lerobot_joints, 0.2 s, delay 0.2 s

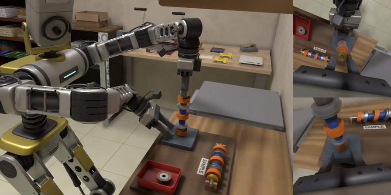R joints 98 12 -108 111 -141 75 102, 484 42 45, 76 16 -63, 21 -98 0, 54. L joints 111 9 -90 55 -74 104 -127, 522 49 204, 0 0 -100, -6 100 0, 29. Torso joints 333. Base. Camera 648 -786 554, -27 87 -41, 95 31 2
{"right_j1.pos": 98.5, "right_j2.pos": 12.0, "right_j3.pos": -107.9, "right_j4.pos": 111.2, "right_j5.pos": -141.2, "right_j6.pos": 75.4, "right_j7.pos": 101.5, "right_grip.pos": 49, "left_j1.pos": 111.2, "left_j2.pos": 8.5, "left_j3.pos": -89.8, "left_j4.pos": 55.4, "left_j5.pos": -74.2, "left_j6.pos": 104.5, "left_j7.pos": -127.4, "left_grip.pos": 26, "t1.pos": 333.0, "forward.pos": 0.0, "left.pos": 0.0, "turn_left.pos": 0.0}

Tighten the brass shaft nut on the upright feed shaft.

{"right_j1.pos": 97.9, "right_j2.pos": 11.9, "right_j3.pos": -108.3, "right_j4.pos": 110.5, "right_j5.pos": -140.4, "right_j6.pos": 74.7, "right_j7.pos": 101.1, "right_grip.pos": 49, "left_j1.pos": 110.3, "left_j2.pos": 8.4, "left_j3.pos": -88.1, "left_j4.pos": 54.9, "left_j5.pos": -75.8, "left_j6.pos": 105.3, "left_j7.pos": -150.1, "left_grip.pos": 0, "t1.pos": 332.5, "forward.pos": -0.1, "left.pos": 0.0, "turn_left.pos": 0.0}
